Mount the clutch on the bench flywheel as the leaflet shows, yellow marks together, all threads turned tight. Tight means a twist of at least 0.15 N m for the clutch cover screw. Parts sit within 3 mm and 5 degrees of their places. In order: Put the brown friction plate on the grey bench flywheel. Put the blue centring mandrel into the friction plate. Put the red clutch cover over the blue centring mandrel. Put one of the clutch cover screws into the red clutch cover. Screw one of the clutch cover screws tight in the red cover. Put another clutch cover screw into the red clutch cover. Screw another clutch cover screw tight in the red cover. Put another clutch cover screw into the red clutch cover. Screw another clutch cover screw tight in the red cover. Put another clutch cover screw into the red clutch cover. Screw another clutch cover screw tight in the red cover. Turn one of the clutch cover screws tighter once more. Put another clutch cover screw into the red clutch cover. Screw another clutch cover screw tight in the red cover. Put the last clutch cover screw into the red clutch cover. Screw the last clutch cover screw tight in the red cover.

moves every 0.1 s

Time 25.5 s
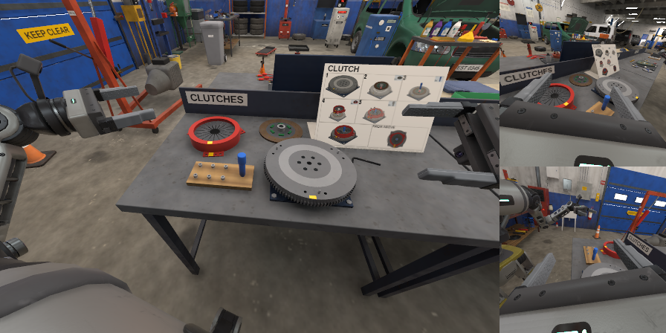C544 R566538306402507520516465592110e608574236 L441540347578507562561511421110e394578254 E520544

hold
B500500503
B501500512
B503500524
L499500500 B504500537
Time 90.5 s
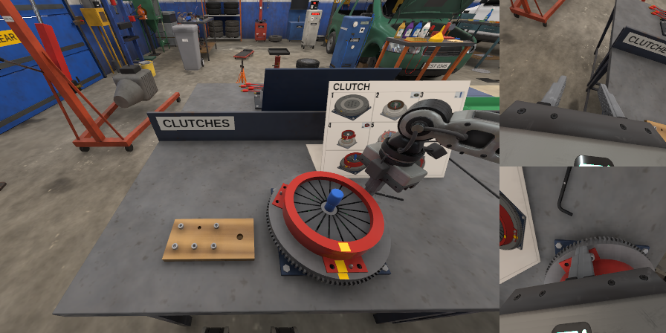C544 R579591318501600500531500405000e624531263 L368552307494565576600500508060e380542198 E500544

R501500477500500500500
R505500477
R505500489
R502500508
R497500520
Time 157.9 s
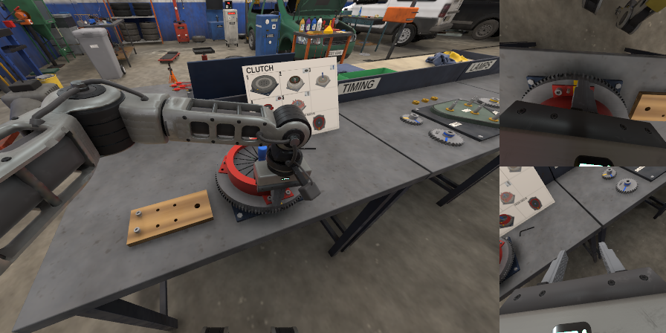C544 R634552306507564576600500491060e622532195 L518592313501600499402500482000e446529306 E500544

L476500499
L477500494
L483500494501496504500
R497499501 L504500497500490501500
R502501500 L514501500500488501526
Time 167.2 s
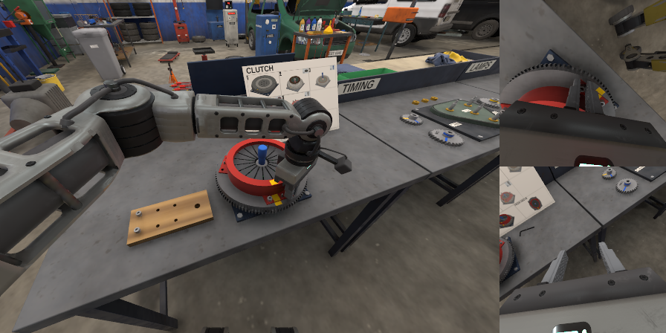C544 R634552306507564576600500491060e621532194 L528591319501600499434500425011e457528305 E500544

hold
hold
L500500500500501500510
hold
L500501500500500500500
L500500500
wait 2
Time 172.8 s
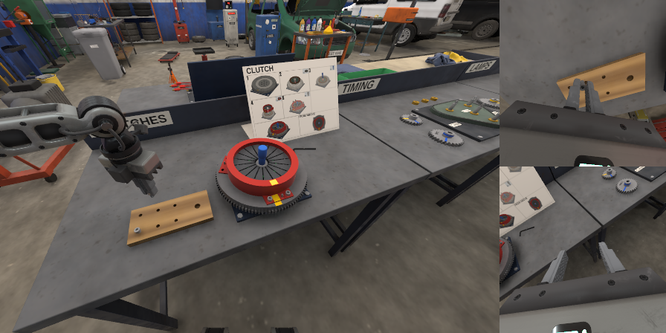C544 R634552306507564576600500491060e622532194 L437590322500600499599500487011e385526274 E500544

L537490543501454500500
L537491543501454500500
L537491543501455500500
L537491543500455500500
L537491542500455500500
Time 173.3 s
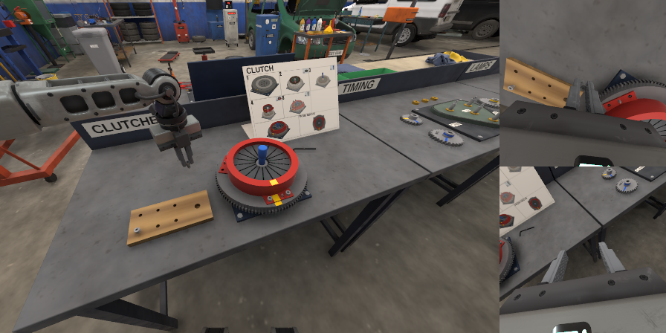C544 R634552306507564576600500491060e622532194 L455586343500600500581500558011e406524294 E500544

L536492539501456500500
L534494533501459500500
L533497520501472500500
L531501507501487500500
L528505497501496500500
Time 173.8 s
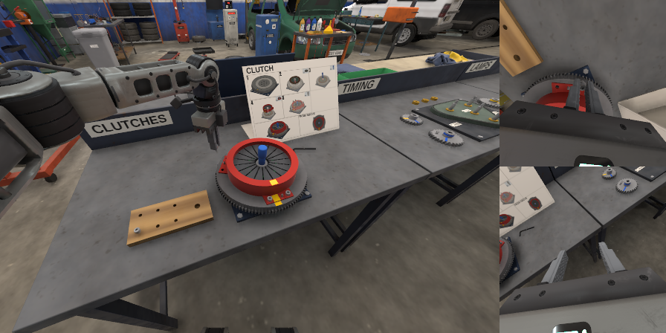C544 R634552306507564576600500491060e622532194 L475583359500600500527500596011e429524304 E500544

L523507492500499500500
L514509494
L506509497
L501506499
L500503500
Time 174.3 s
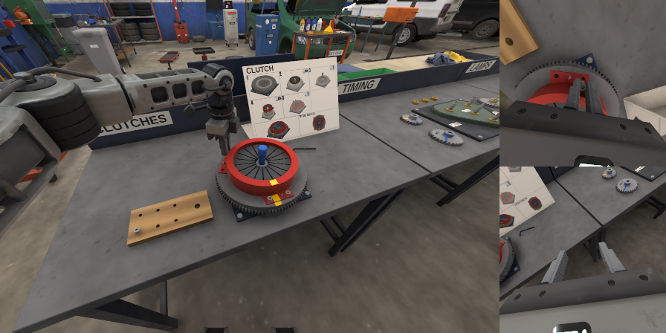C544 R634552306507564576600500491060e622532194 L482587357500600500526500596011e433526304 E500544

hold
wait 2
L499500500
L498501501
L497503501
L498505501
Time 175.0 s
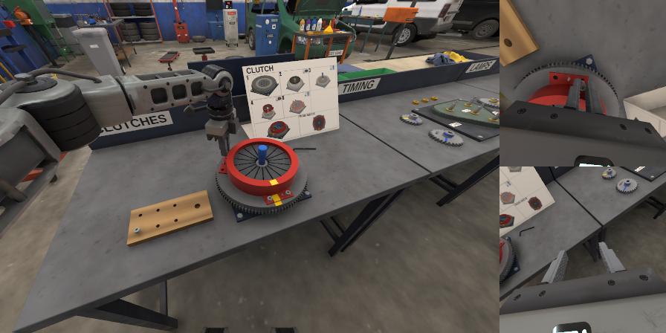C544 R634552306507564576600500491060e622532194 L481588357500600500526500596011e433527304 E500544

L499505500
L500505500
L500505500
L500505500
L500505500
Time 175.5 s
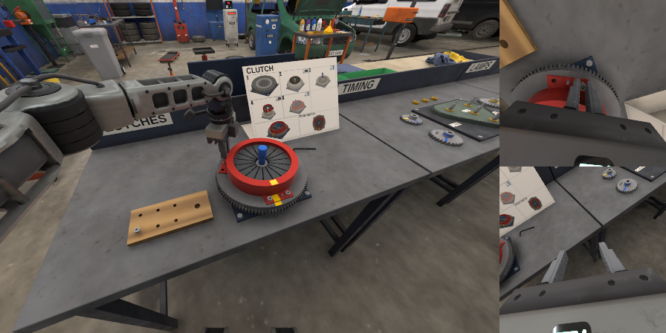C544 R634552306507564576600500491060e622532194 L481590357500600500526500596011e433528304 E500544

L500506500
L500506500
L500506501
L500500500
hold
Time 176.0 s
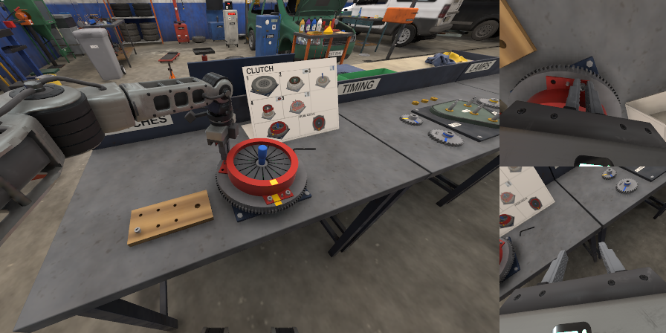C544 R634552307507564577600500491060e622532195 L481592357500600500526500596011e433529305 E500544

hold
hold
hold
hold
L501500500500500500510
L501500501500500500507
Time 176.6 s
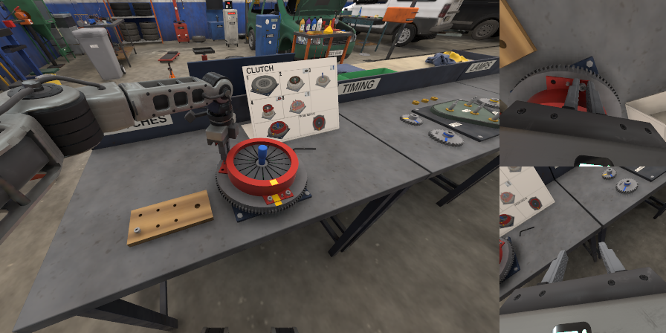C544 R634552306507564576600500491060e622532194 L481591357500600500526500596021e433529304 E500544

hold
hold
L498501500
L491501502500503500500
L486502504500506500500
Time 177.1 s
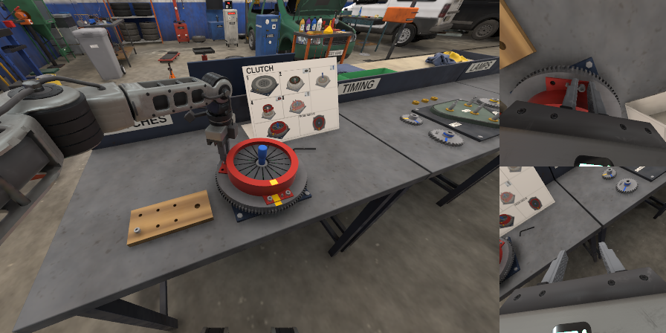C544 R634552306507564576600500491060e621532194 L480592358500600500528500596018e432529304 E500544

L488501499500507500500
L495501492500507500482
L504500491
L511500496
L513499510
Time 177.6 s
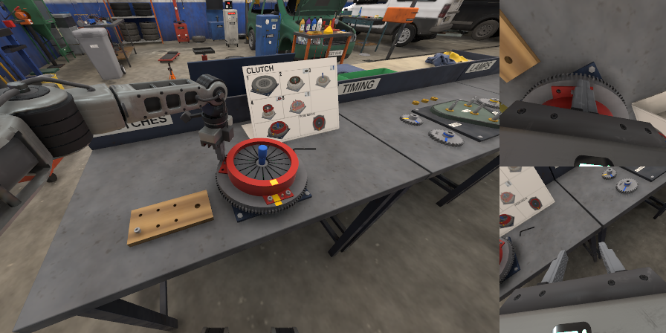C544 R634552306507564576600500491060e622532194 L478592356499600500536500593000e429529304 E500544

L514500519
L508499517
L499499505
L491499490
L490500481
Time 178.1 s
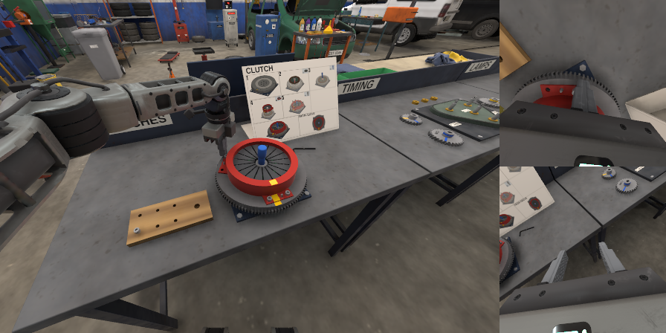C544 R634552306507564576600500491060e621532194 L478592359500600500536500593000e432529304 E500544

L500500484
L510500494
L513500510
L514500519
L508500517
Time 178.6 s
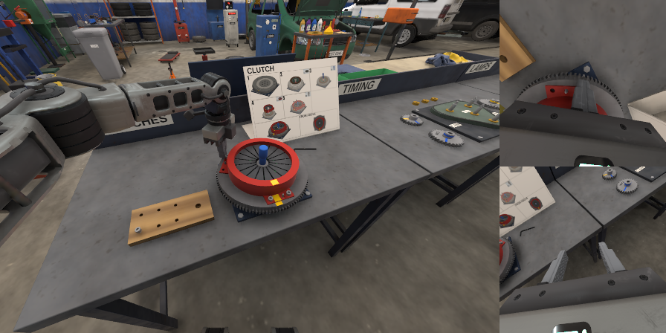C544 R634552306507564576600500491060e622532195 L479592359499600500535501594000e435529305 E500544

L499500505
L491500490
L490500481
L500500484
L510500494
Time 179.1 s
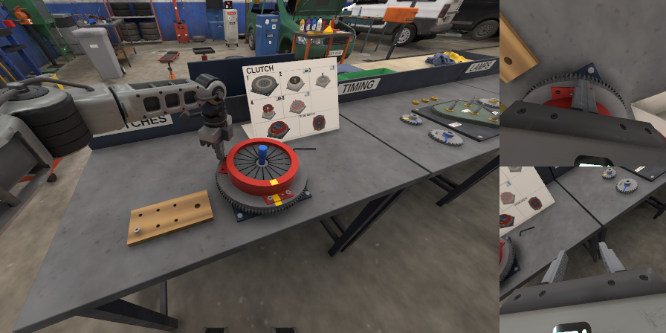C544 R634552306507564576600500491060e622532194 L478592356500600500536500593000e429529304 E500544

L513500510
L514500520
L508500517
L499500505
L491500490
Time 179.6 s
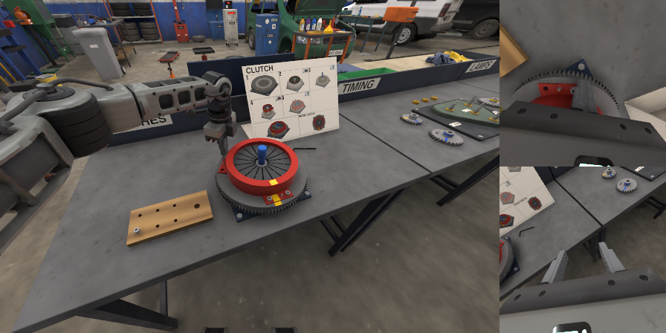C544 R634552306507564576600500491060e621532194 L479592361499600500536500593000e435530305 E500544

L490500481
L500500484
L509500494
L513500510
L514500519
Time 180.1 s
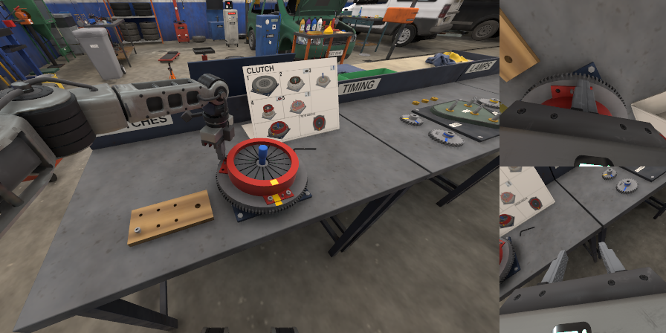C544 R634552307507564576600500491060e622532195 L478592357498600500535501594000e432529304 E500544

L509500517
L499500506
L491500490
L490500481
L500500484
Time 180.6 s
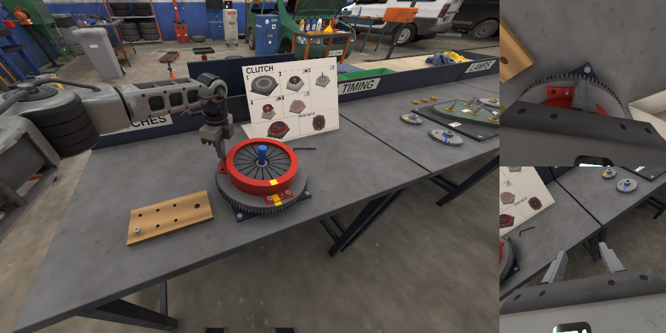C544 R634552306507564576600500491060e622532194 L477592357500600500536500593000e430529304 E500544

L509500494
L513500510
L514500519
L509500517
L499500505
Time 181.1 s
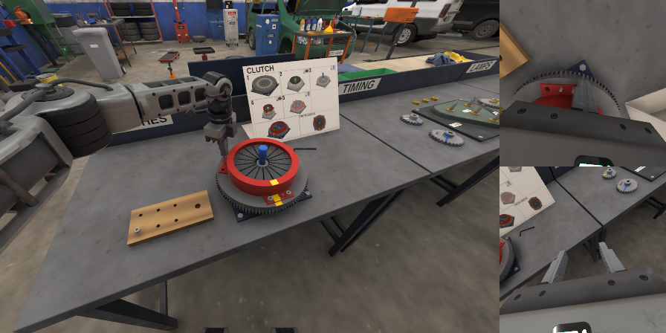C544 R634552306507564576600500491060e621532194 L480592361499600500536501593000e436530305 E500544

L491500490
L490500481
L500500484
L509500494
L513500510
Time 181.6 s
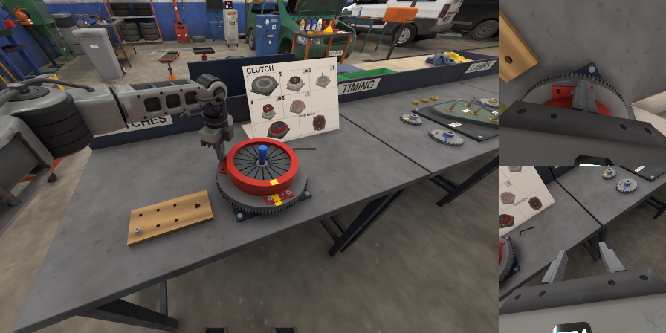C544 R634552306507564576600500491060e622532194 L478592356499600500536500593000e429529304 E500544

L514500519
L509500517
L499500505
L491500490
L490500481
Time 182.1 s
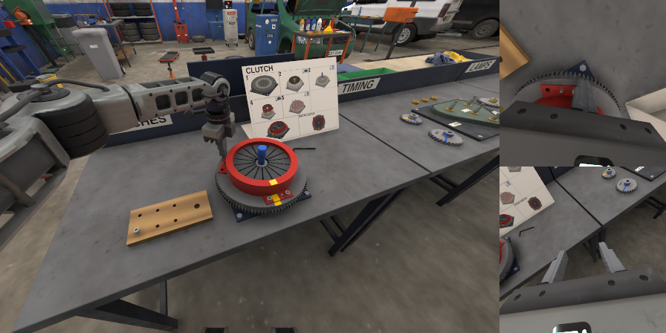C544 R634552306507564576600500491060e621532194 L479592360500600500536500593000e432530304 E500544

L500500484
L509500494
L513500510
L514500519
L509500522
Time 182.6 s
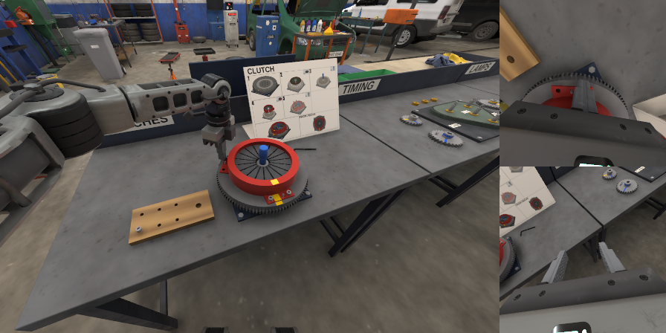C544 R634552307507564577600500491060e622532195 L479592357498600498536503593000e434530305 E500544

L503501516502499497500
L495501498502492498500
L492499488501487499526
L496500491500491500500
L499500498500497500500
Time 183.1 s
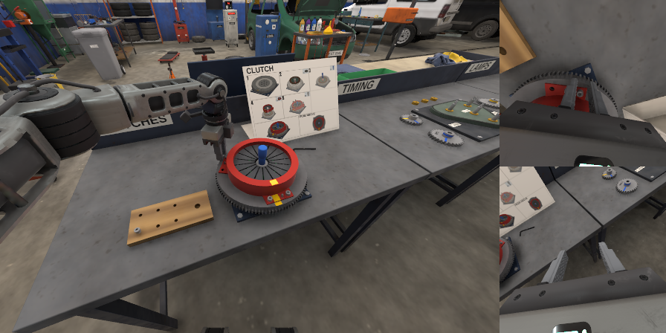C544 R634552306507564576600500491060e622532194 L478592358500600500524500597026e431529304 E500544

hold
hold
hold
hold
L507500498500500500494
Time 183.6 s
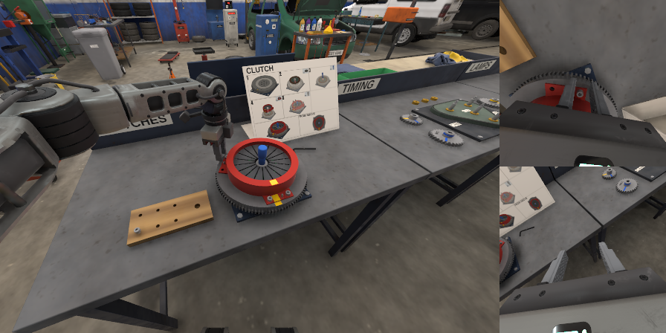C544 R634552306507564576600500491060e622532194 L477592358500600500524500597022e430529304 E500544

L512500497500501500500
L511500497
L505500499
L502500500
hold
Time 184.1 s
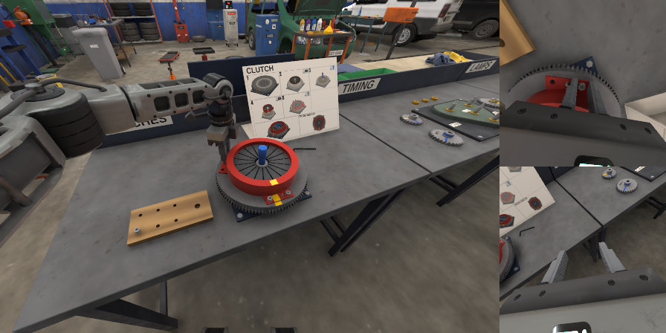C544 R634552306507564576600500491060e622532194 L481592357500600500525500597020e433529304 E500544

hold
L500500500500500500480
hold
hold
hold
L500501501500501500500
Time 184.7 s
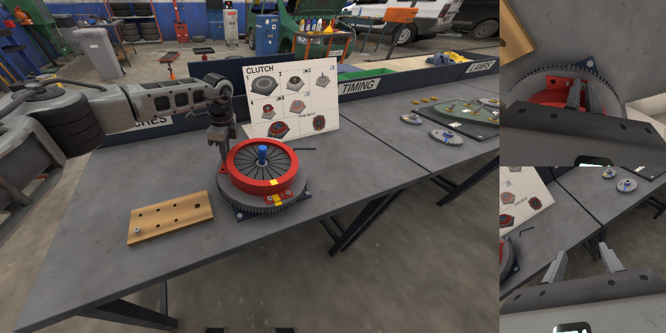C544 R634552306507564576600500491060e622532194 L481592357500600500525500597011e433529304 E500544

L500501501500508500500
L500501501501515500500
L500501501501520500500
L500501501500521500500
L500501501500521500500
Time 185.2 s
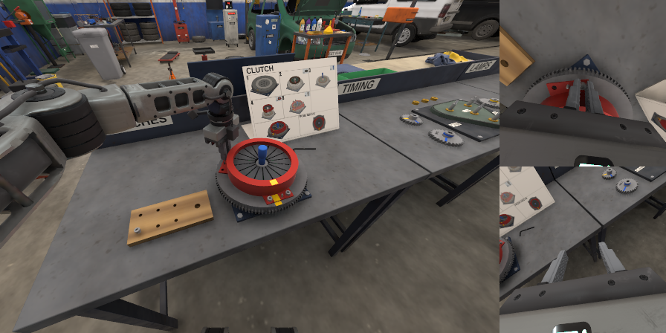C544 R634552306507564576600500491060e622532194 L481592357500600500551500586011e433530304 E500544

L500501501500520500500
L500501501500513500500
L500501501500505500510
hold
hold
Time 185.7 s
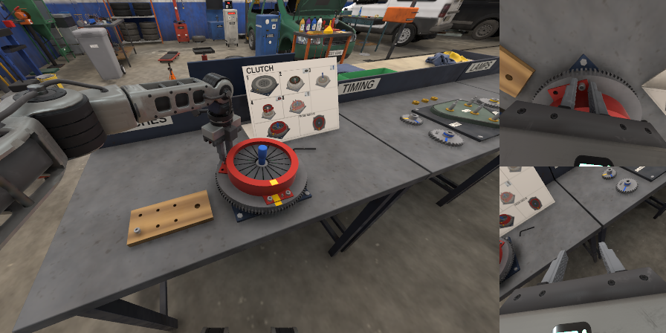C544 R634552306507564576600500491060e622532194 L481592357500600500564500577022e433530304 E500544

hold
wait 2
L498485501500498500500
L495470500500496500500
L488465494500494500500
L481472485500491500506
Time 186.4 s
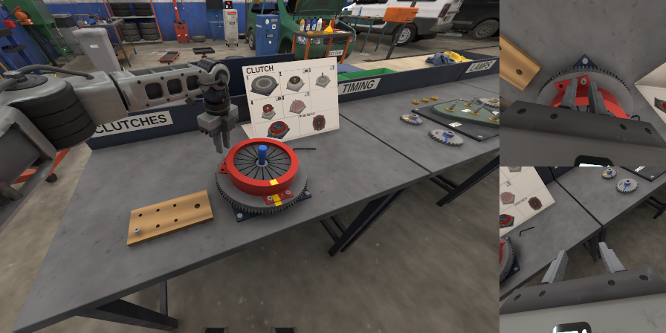C544 R634552306507564576600500491060e621532194 L479582357500600500560500580022e430525304 E500544

L472488471500490500500
L465504459500490500500e447495480
L461512452500489500500
L460513451499489500500
L461514451499489500500
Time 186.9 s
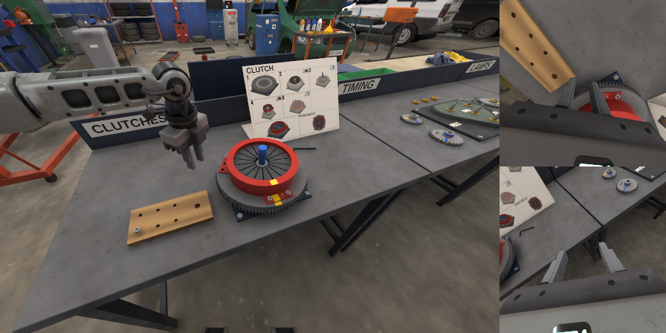C544 R634552306507564576600500491060e622532194 L463581338500600501545499590028e403523292 E500544

L461514451499489500500
L461514451499490500500
L461514451499490500500
L462514452499490500500
L465513456499490500500
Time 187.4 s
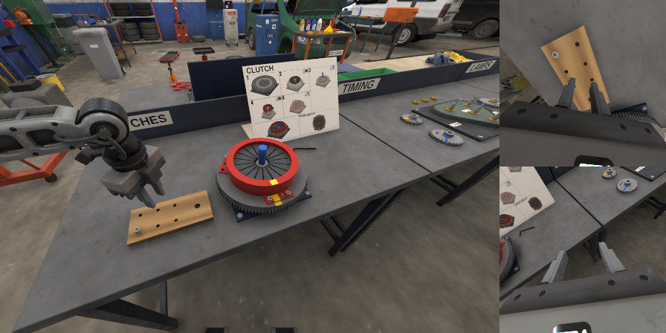C544 R634552306507564576600500491060e622532194 L442588312500600501526499596028e381526269 E500544

L472514466499492500500
L481515476499495500500
L490514487
L496511495500499501500
L499506499
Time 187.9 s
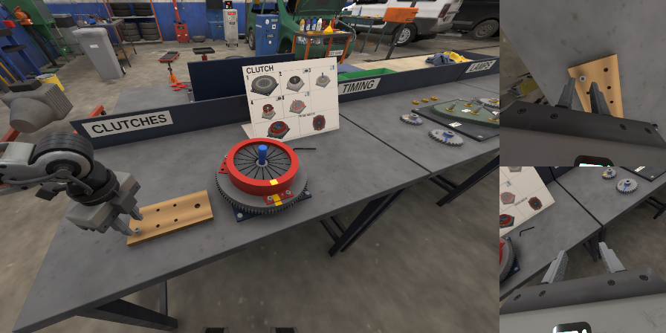C544 R634552306507564576600500491060e622532194 L431596299500600500516500599028e375529255 E500544

L500502500500500500500
hold
hold
hold
L498508501500501500500
L497514501499502500500
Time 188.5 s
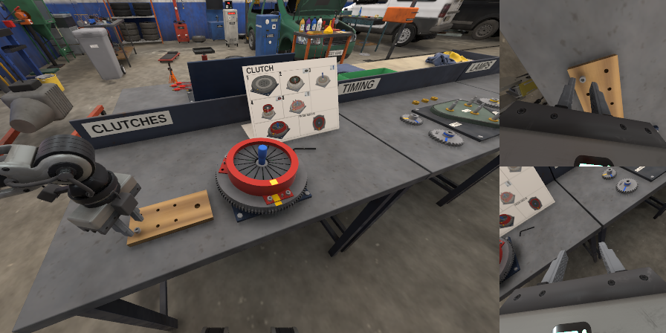C544 R634552306507564576600500491060e622532194 L431598299500600500517500599028e375530255 E500544

L498514501
L499509500500501500500
L500504500
hold
hold
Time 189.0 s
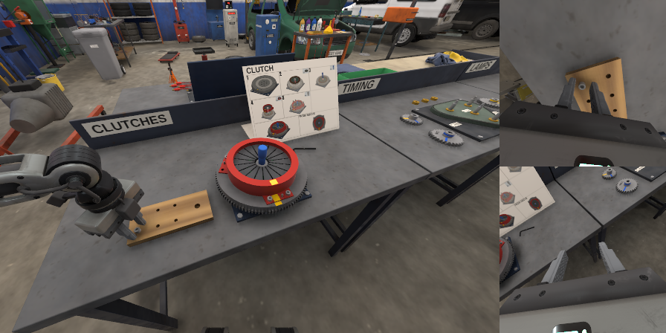C544 R634552306507564576600500491060e622532194 L430602299500600500518500598028e375531256 E500544

L500500500500500500472
hold
hold
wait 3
L500495500
L500489500
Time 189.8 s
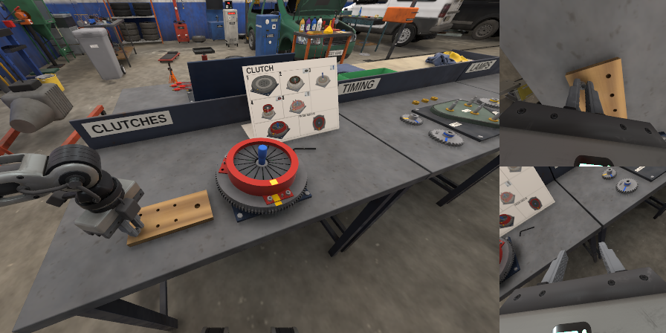C544 R634552306507564576600500491060e622532194 L430601299500600500518500598011e375531255 E500544

L500486500500499500500
L501485502e500493501
L508482509500496500500e504492512
L516480519500494500500e510492524
L526483532500492500500e518494539
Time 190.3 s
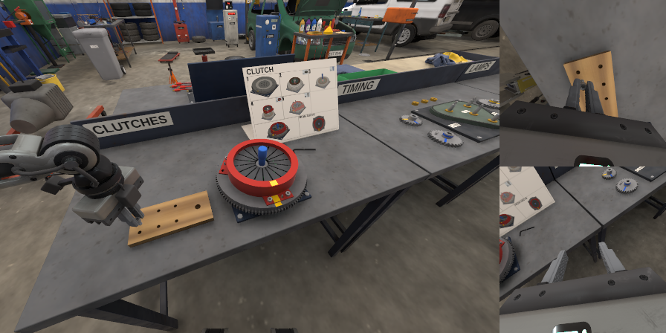C544 R634553306507564576600500491060e622532194 L433594302500600500514500599011e377528260 E500544

L534487542500491500500e526493549
L539489546500490500500e534493552
L540488546500490500500
L539488546500490500500
L538489546501490500500
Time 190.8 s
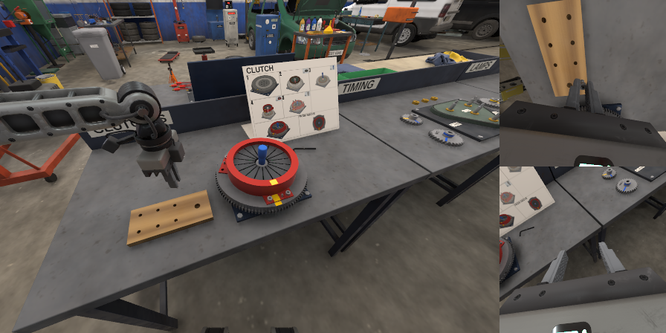C544 R634552306507564576600500491060e622532194 L451586324500600499497501600011e395524286 E500544

L537491542501491499500
L536492536501492499500
L534496525501495500500
L531501515
L528505507
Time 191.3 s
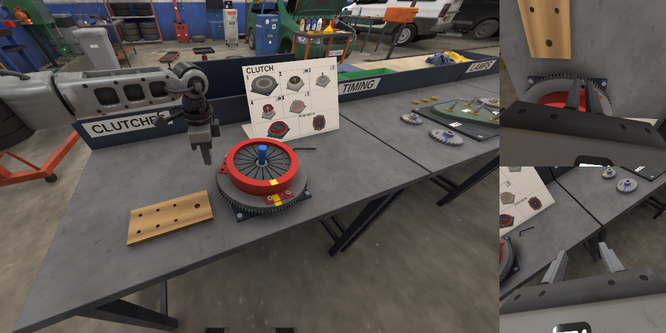C544 R634552306507564576600500491060e621532194 L472583343500600500483500599011e415524299 E500544

L524507503
L515509501
L506510500
hold
L500502500
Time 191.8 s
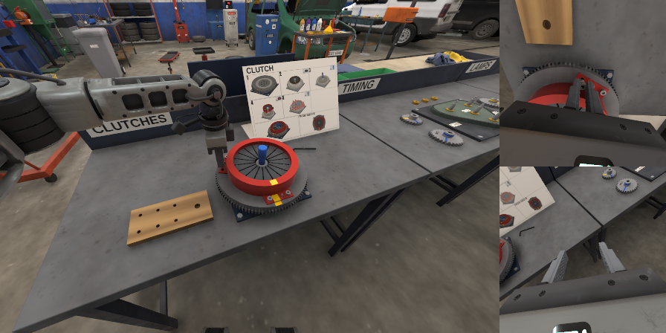C544 R634552306507564576600500491060e622532194 L479587344500600500484500599011e421526301 E500544

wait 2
L500501499
L499502499
L499503499
L500504499
L500506500
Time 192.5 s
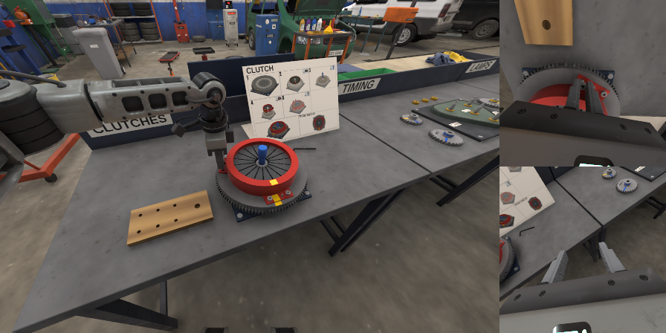C544 R634552306507564576600500491060e622532194 L479588343500600500484500599011e421526301 E500544

L500506500
L500505500
L500505500
L500505500
L500505500
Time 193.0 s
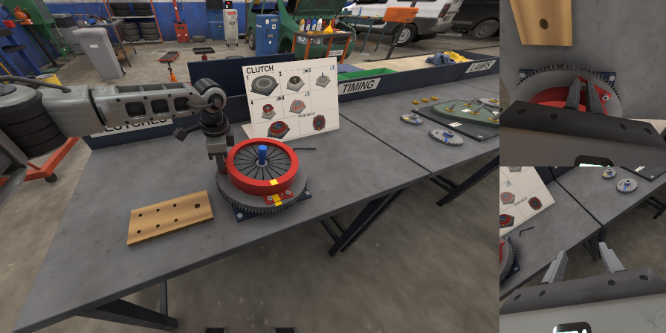C544 R634552306507564576600500491060e622532194 L479591343500600500484500599012e421528301 E500544

L500505500
L500506499
L500500500
hold
hold
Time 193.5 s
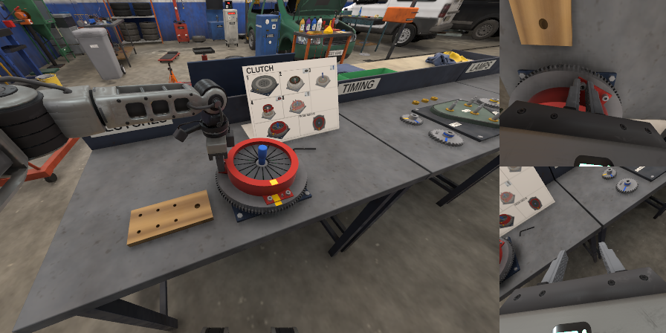C544 R634552306507564576600500491060e622532194 L479591343500600500484500599011e421528301 E500544

hold
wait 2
L500500500500500500510
L500500499500499500507
hold
hold
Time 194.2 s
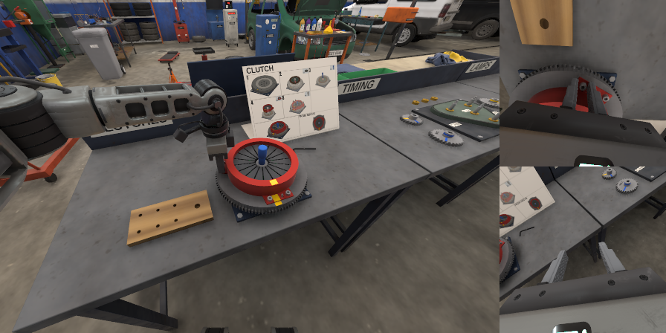C544 R634552306507564576600500491060e622532194 L479591343500600500483500599018e421528301 E500544

L498500500500501500500
L491502499500502500500
L485503498500503500500
L489502493500504500500
L498501490500504500482
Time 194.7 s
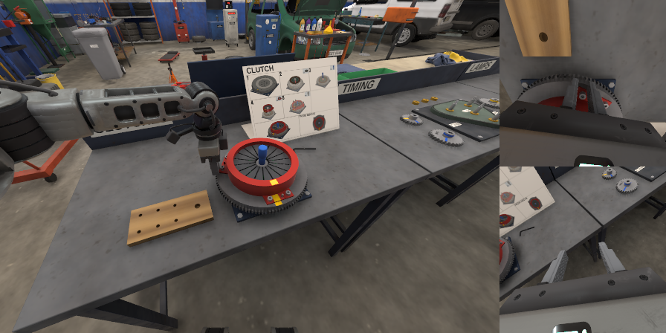C544 R634552306507564576600500491060e622532194 L475592342500600500487500599018e417528300 E500544

L507500493500503500500
L511500501
L507500513
L503500524
L499500521
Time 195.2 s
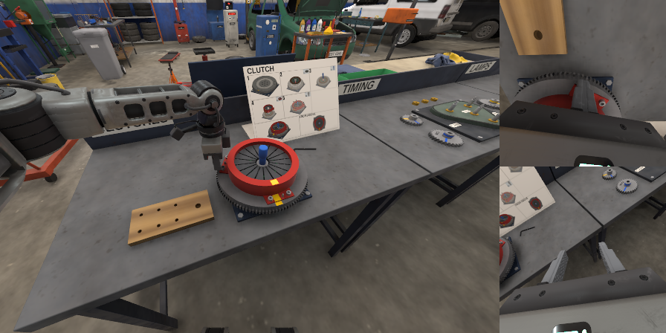C544 R634552306507564576600500491060e622532194 L476592346499600499489500599000e421528301 E500544

L497500506
L496500488
L500500479
L507500485
L511500497
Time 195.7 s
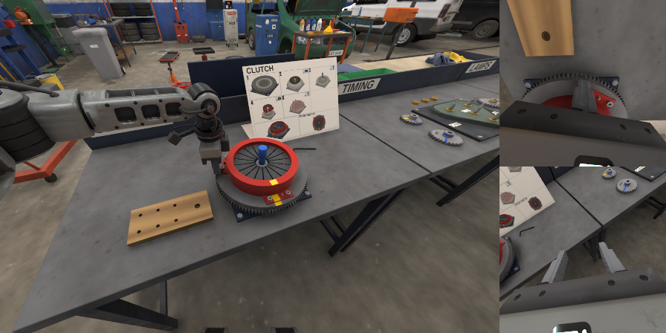C544 R634552306507564576600500491060e622532194 L477592340500600500489500599000e417528300 E500544

L507500512
L503500523
L499500520
L497500507
L496500489
